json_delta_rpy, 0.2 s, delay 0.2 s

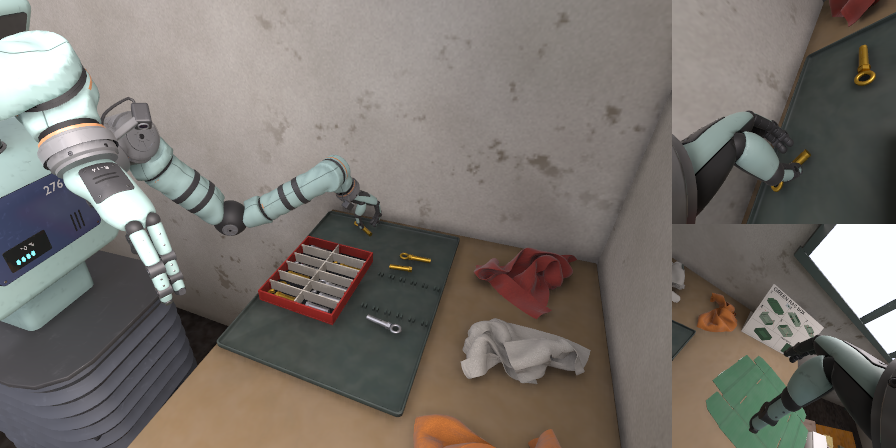R 436 -98 1183, 0 0 -100, 89 -45 0, 81, tips 13 -10 103, 18 89 104, 3 90 105. L 489 535 838, -1 0 -100, -66 -75 0, 23, tips 12 -21 104, 20 -57 105, 6 -57 105. Camera 734 -326 1439, -30 77 -56, 94 34 -4

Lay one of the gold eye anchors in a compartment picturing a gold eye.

{"left": {"position": {"x": 0.1, "y": -0.4, "z": -9.1}}}
